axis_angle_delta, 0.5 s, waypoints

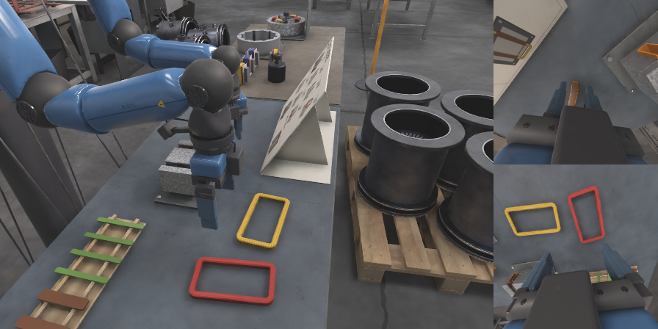R 530 -307 168, 0 0 -100, -13 -99 0, 94. L 487 81 66, 0 0 -100, -89 -46 0, 36. Base. Camera 640 -744 583, -10 79 -60, 99 11 -3

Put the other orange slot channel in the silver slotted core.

right position: 0.0 0.0 0.0
left position: -0.1 0.0 -4.0; rotation: -0.28 0.93 -0.23 0.1
base: 0.0 0.0 0.0
